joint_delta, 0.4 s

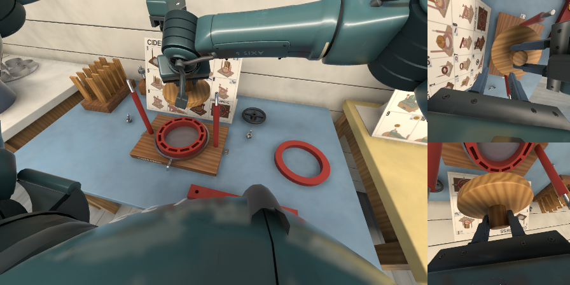R joints 108 -9 -98 81 -113 64 -106, 499 204 974, 62 32 -72, -45 89 1, 37. L joints 117 35 -104 71 -70 99 -55, 540 239 1032, 0 -1 -100, -100 -1 0, 42. Torso joints 292. Base. Head 14 51. Camera 103 19 1215, 61 16 -77, 25 -97 0

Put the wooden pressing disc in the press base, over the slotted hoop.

R415426414489388457606463 L500500500501500500501500 E500500
